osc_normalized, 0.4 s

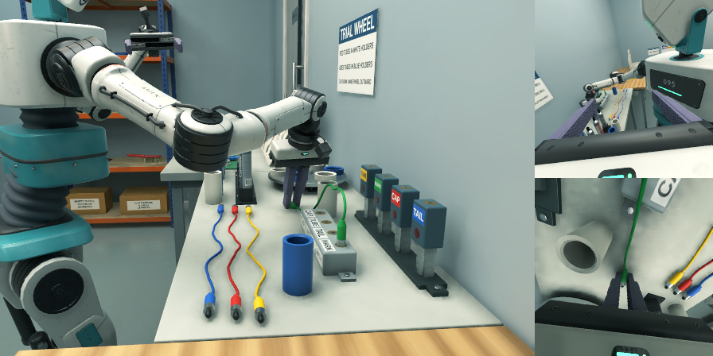R 454 -394 16, 15 33 -93, -90 43 0, 14. L 349 46 395, -41 -88 -22, -90 43 -5, 128. Camera -242 -1059 306, 66 71 -23, 73 -68 0

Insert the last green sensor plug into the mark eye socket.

[0.006, -0.007, 0.232, -0.028, -0.046, 0.043, 1.00, 0.000, 0.000, 0.000, 0.000, 0.000, 0.000, -1.00]
